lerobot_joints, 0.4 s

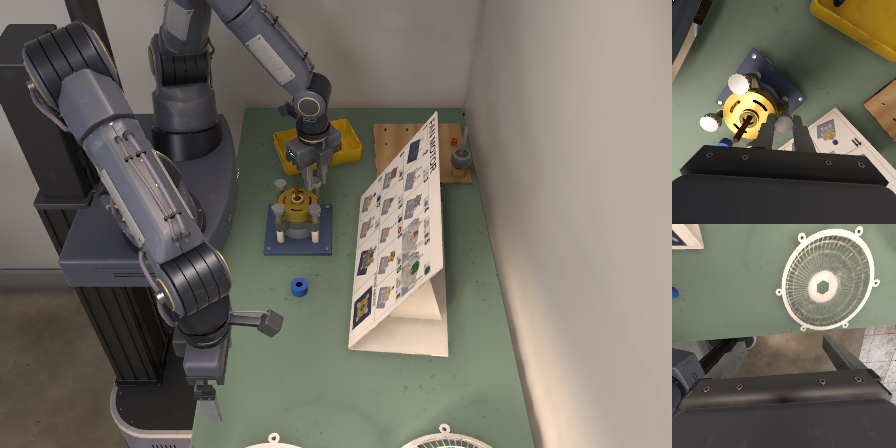R joints 21 1 -37 101 -11 62 -53, 231 -542 256, 0 0 -100, 0 -100 0, 110. L joints -66 51 -44 116 27 37 136, 352 18 121, 0 0 -100, 79 61 0, 24. Torso joints 581. Base. Camera 402 -1026 1086, 0 69 -73, 100 0 0
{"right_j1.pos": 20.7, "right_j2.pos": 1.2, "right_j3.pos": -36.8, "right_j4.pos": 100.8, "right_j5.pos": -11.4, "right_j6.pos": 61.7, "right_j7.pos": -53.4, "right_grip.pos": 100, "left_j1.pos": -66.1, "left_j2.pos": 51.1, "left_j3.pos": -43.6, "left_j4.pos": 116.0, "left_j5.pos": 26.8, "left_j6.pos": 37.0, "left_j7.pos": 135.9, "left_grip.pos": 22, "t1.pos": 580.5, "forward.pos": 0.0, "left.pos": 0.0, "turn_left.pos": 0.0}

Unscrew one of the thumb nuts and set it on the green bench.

{"right_j1.pos": 20.7, "right_j2.pos": 1.2, "right_j3.pos": -36.8, "right_j4.pos": 100.8, "right_j5.pos": -11.4, "right_j6.pos": 61.7, "right_j7.pos": -53.4, "right_grip.pos": 100, "left_j1.pos": -69.0, "left_j2.pos": 53.3, "left_j3.pos": -47.5, "left_j4.pos": 116.0, "left_j5.pos": 32.2, "left_j6.pos": 38.6, "left_j7.pos": 148.5, "left_grip.pos": 0, "t1.pos": 580.4, "forward.pos": 0.0, "left.pos": -0.1, "turn_left.pos": 0.0}
